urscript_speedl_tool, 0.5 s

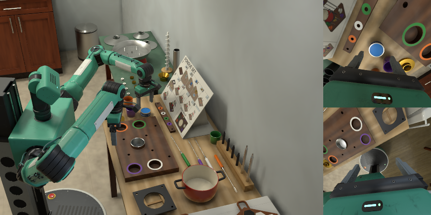R -172 1009 1222, 0 100 0, -4 0 -100, 110. L -73 1226 1754, -1 100 0, -74 -1 -68, 80. Base. Camera 1309, 1 58 81, 100 -2 0

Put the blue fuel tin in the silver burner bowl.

speedl(in_tool([0.000, 0.000, 0.000, 0.00, 0.00, 0.00]), a=5) # right
rq_move(0) # right
speedl(in_tool([0.005, -0.002, 0.080, 0.01, 0.00, 0.00]), a=5) # left
rq_move(69) # left
set_base([0.000, 0.000, 0.000])
